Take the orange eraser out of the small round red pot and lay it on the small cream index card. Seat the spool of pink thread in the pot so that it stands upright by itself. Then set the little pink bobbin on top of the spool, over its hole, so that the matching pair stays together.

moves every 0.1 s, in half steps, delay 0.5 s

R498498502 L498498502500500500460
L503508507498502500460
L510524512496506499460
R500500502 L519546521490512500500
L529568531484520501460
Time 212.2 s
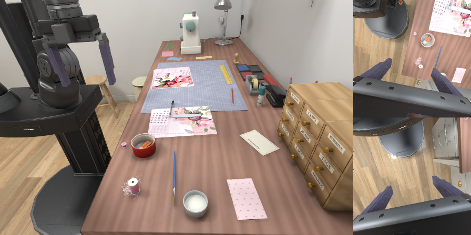C534 R346559353500600500600500494110e289482414 L438551371500600500600500494110e386478438

L535582536479526503460
L536588538479526505460
L531578534483522503460e526500502
L522560526488518502465e523500496
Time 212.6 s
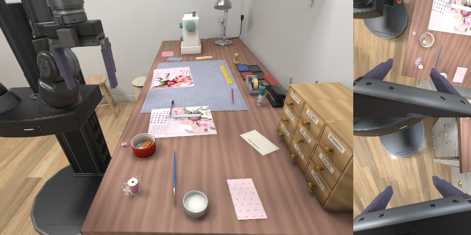C534 R346559353500600500600500494110e289482414 L440555373500600498600500490099e386478439

L517548521489514502500
L517544519489514502500
R498498502 L517544517489514502500
L513546516489512504500
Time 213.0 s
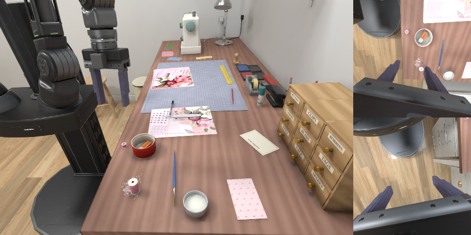C534 R346559353500600500600500494110e289482414 L448574381494598483596501472063e389479443

L512548516489512504500
L514548514491514503500
L516560515489518504500
L515578517485522508500
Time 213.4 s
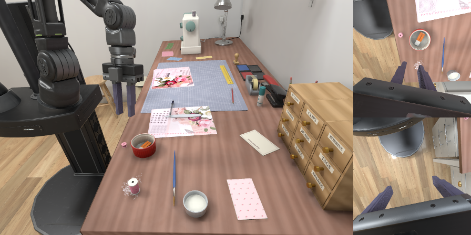C534 R346559353500600500600500494110e289482414 L452585385490596476592500461032e396479442

L512576514487518508500
L505556509491512505500
L499530504
L498510502
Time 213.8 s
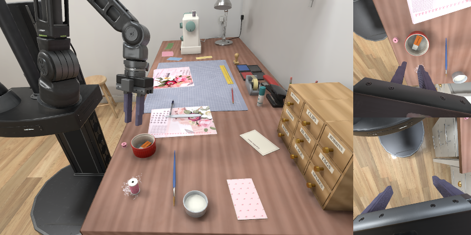C534 R346559353500600500600500494110e289482414 L456597388483594470587500451032e405481439

hold
hold
hold
hold
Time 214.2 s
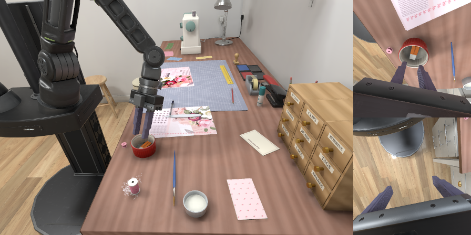C534 R346559353500600500600500494110e289482414 L458612390474590465581501441032e421486429

hold
L498496502
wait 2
L498500502500502500500
L498508502
L498520502500502500500
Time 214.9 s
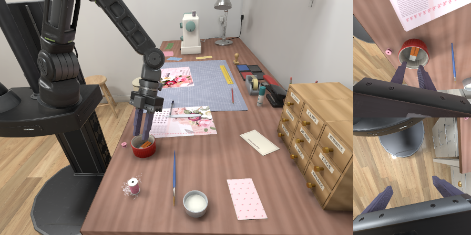C534 R346559353500600500600500494110e289482414 L458613390474590465581500441032e422487428

L498536502
L498548500
L498546502
L498534502498500500468
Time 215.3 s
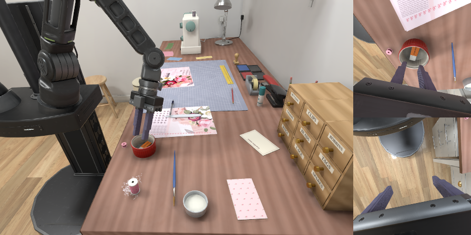C534 R346559353500600500600500494110e289482414 L458612391474590465580500441032e422487428

L498518502
L498508500
hold
hold
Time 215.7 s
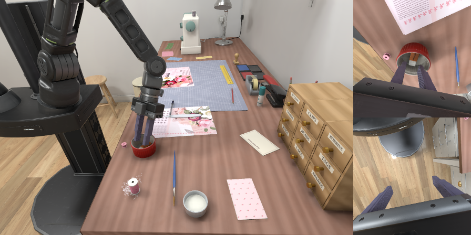C534 R346559353500600500600500494110e289482414 L458620391473590465580500440032e427490424

hold
hold
hold
L500498502
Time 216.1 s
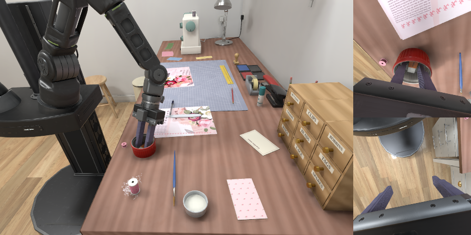C534 R346559353500600500600500494110e289482414 L457626391473590465580500440032e431493422

hold
hold
hold
L498482502
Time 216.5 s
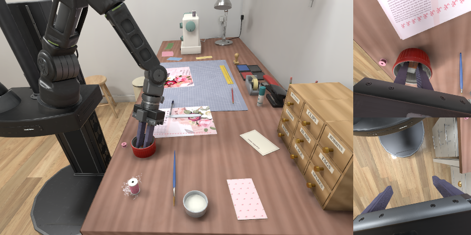C534 R346559353500600500600500494110e289482414 L457626390473590465580500440022e431493421

L498462502
L500438502500498500500
L510422502500492500500
L536434502500482500500
L562458504500470500500
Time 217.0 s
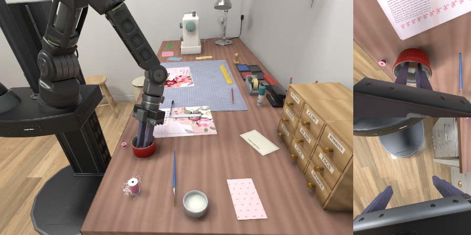C534 R346559353500600500600500494110e289482414 L458626391473590465580500440021e431493421

L576480505500464500500
L580494505500464500500
L582500506500464500500
L582502506500464498500
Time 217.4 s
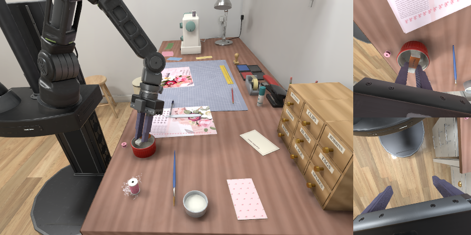C534 R346559353500600500600500494110e289482414 L458613391475590464582499442021e423487428

L580502505500464498500
L580500505498462498500
L580500505498462498500
L580502505500464498500
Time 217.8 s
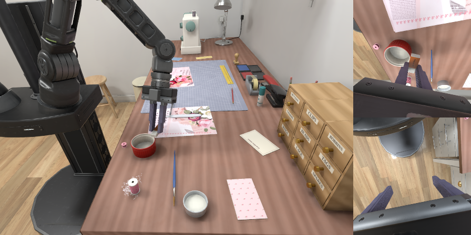C534 R346559353500600500600500494110e289482414 L474608391484590459593500464021e425488427

L580502505500464500500
L582500506500464500500
L582500506500464498500
L580502505500464498500
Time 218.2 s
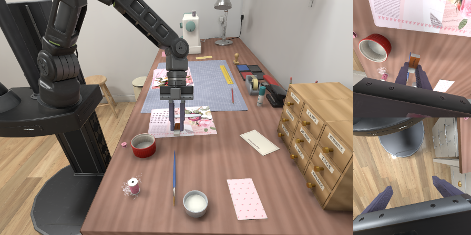C534 R346559353500600500600500494110e288482414 L493609392496590456600500492021e431493423

L580500505500464498500
L580500505500464498500
L580500505498464498500
L580502505498464498500
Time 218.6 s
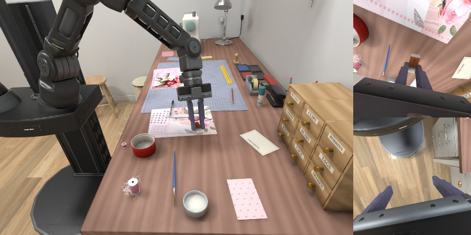C534 R346559353500600500600500494110e288482414 L512609393508590457598501520021e438498419

L580502505500464498500
L582500506500462498500
L582504506500462498500
L580510505500464498500
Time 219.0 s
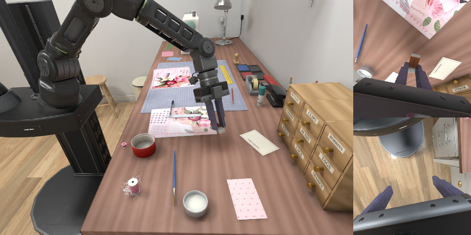C534 R346559353500600500600500494110e288482414 L530610394519590461589501546021e444506416

L572524506500464498500
L562538506500466498500
L538542502500474498500
L516536503500484498500
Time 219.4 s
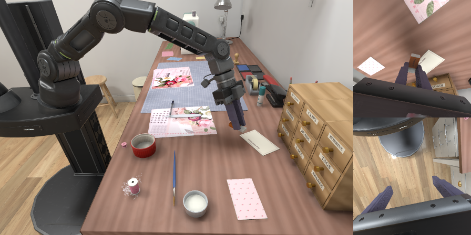C534 R346559353500600500600500494110e288482414 L549611395530590468572500569021e450516412

L504518503
hold
L498498502
hold
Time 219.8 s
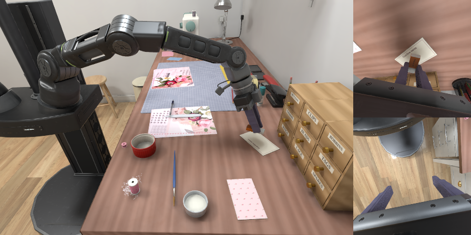C534 R346559353500600500600500494110e288482414 L565617395537590478551500586021e458533410

L498500502
L498506502
L498512502
L498518502
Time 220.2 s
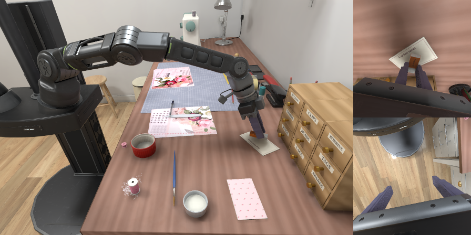C534 R346559353500600500600500494110e288482414 L567622395539590481545500589021e459538409

L498520502
L498514502
L498504502498498500525
hold
L498498502500500500500
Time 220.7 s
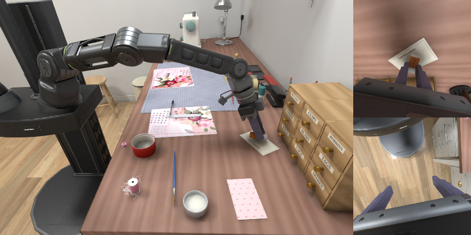C534 R346559353500600500600500494110e288482414 L567624395539590481545500589021e459539409

hold
hold
hold
hold
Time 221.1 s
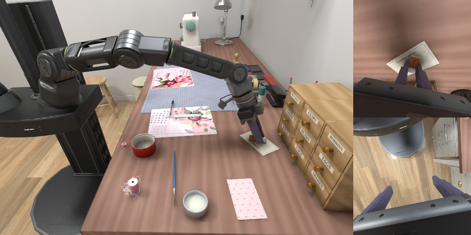C534 R346559353500600500600500494110e288482414 L567627395539590480544500590021e459541409

hold
L498482502
L496462499
L481440493502500502500
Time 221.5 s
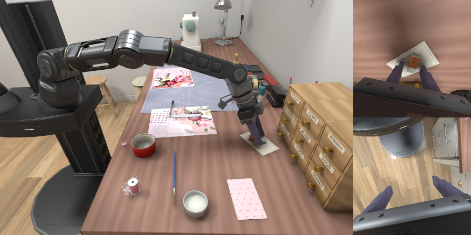C534 R346559353500600500600500494110e288482414 L567627395539590480544500590046e459541409

L462432486503500507500
L437444475505500509500
L416464466505500509500
L407482460504500511500
L405494460506500511500
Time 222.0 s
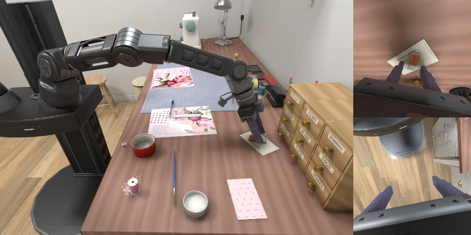C534 R346559353500600500600500494110e288482414 L567624395539590480544500590046e459539409

L405498460506500511500
L403498460506500511500
L403496461506500511500e449460477
L403496460504500511500e451464480
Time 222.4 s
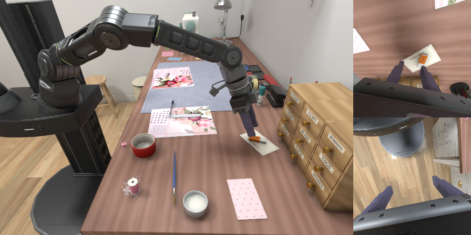C534 R346559353500600500600500494110e288482414 L555612390535592483545500590046e450522403

L403498460504500511500
L405498462506500511500
L405498460506500511500
L405496460504500511500
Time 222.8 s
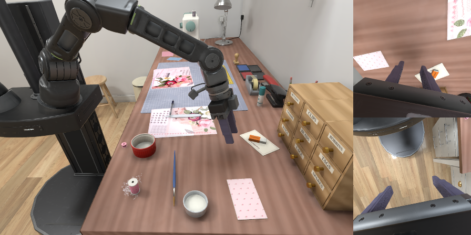C534 R346559353500600500600500494110e289482414 L534611381528595487544500590046e439510398

L405496460504500511500
L405496460506500511500
L405496460506500511500
L405498460504500511500e459488489
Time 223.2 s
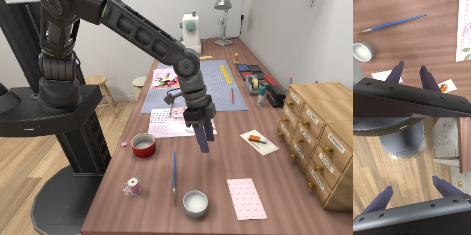C534 R346559353500600500600500494110e289482414 L513611372520597490545500590046e428501395

L405498462504500511500e459490489
L405498462505500509500e461492489
L411502463505500509500
L418506466505500509500
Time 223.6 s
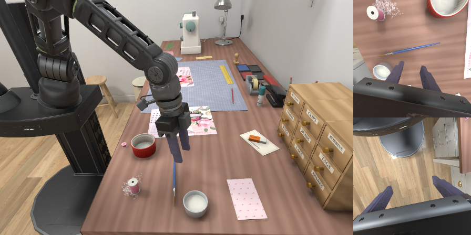C534 R346559353500600500600500494110e289482414 L492611362513599494544500590046e418496394

L441512476503500507500
L464516488501500504500
L483510495
hold
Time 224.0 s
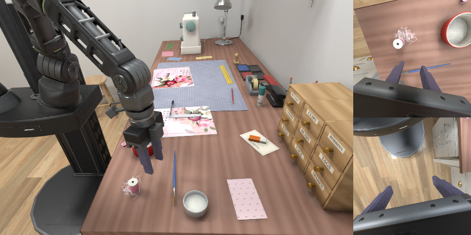C534 R346559353500600500600500494110e289482414 L471611353506600497544500590046e409493393

hold
L500498502
hold
hold
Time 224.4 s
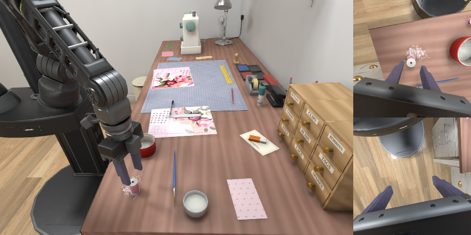C534 R346559353500600500600500494110e289482414 L458613348501600500544499590046e405493390

L500506502
L500514502
L500526502
L498534502
L498530502
L498524502500500500460
